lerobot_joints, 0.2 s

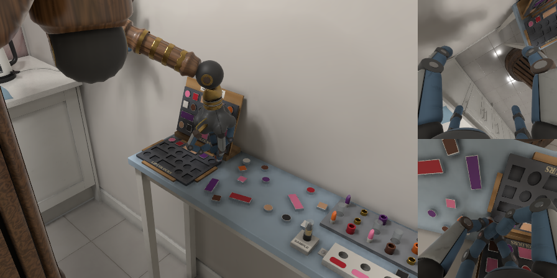R joints -54 90 119 124 111 61 61, 544 -263 53, 8 -8 -99, 72 70 0, 7, tips 0 -8 178, 34 0 132, 0 19 178, 17 0 149. L joints 54 100 -87 110 -80 90 -34, 642 258 329, 0 0 -100, 0 -100 0, 195, tips 0 110 179, 110 0 179, 0 -110 179, -110 0 179. Torso joints 415. Base. Camera -353 -693 709, 76 39 -52, 46 -89 0
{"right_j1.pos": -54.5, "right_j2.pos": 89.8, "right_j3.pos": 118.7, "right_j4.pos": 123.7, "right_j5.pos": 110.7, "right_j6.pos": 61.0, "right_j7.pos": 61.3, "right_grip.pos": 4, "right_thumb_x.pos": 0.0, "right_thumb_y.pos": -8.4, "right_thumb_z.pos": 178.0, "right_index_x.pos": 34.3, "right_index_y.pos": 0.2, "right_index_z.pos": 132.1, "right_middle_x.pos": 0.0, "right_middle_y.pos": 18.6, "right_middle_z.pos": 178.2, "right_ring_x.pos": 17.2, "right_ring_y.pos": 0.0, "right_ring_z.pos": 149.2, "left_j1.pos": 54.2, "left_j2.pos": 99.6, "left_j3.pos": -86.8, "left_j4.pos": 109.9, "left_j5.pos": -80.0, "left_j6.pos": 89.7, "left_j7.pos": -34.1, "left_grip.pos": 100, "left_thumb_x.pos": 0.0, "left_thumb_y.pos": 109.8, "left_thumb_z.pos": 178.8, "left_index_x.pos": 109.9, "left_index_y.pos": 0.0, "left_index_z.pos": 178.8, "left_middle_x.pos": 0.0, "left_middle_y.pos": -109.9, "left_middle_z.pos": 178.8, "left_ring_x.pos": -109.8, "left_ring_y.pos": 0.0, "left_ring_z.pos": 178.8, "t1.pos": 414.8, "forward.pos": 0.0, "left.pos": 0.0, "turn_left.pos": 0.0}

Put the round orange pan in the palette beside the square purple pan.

{"right_j1.pos": -56.2, "right_j2.pos": 90.0, "right_j3.pos": 119.3, "right_j4.pos": 122.6, "right_j5.pos": 110.1, "right_j6.pos": 59.9, "right_j7.pos": 63.3, "right_grip.pos": 0, "right_thumb_x.pos": 0.0, "right_thumb_y.pos": -3.0, "right_thumb_z.pos": 175.1, "right_index_x.pos": 34.7, "right_index_y.pos": 0.2, "right_index_z.pos": 132.2, "right_middle_x.pos": 0.0, "right_middle_y.pos": 12.4, "right_middle_z.pos": 175.6, "right_ring_x.pos": 17.1, "right_ring_y.pos": 0.0, "right_ring_z.pos": 149.3, "left_j1.pos": 54.2, "left_j2.pos": 99.6, "left_j3.pos": -86.8, "left_j4.pos": 109.9, "left_j5.pos": -80.0, "left_j6.pos": 89.7, "left_j7.pos": -34.1, "left_grip.pos": 100, "left_thumb_x.pos": 0.0, "left_thumb_y.pos": 109.8, "left_thumb_z.pos": 178.8, "left_index_x.pos": 109.9, "left_index_y.pos": 0.0, "left_index_z.pos": 178.8, "left_middle_x.pos": 0.0, "left_middle_y.pos": -109.9, "left_middle_z.pos": 178.8, "left_ring_x.pos": -109.8, "left_ring_y.pos": 0.0, "left_ring_z.pos": 178.8, "t1.pos": 414.8, "forward.pos": 0.0, "left.pos": 0.1, "turn_left.pos": 0.0}
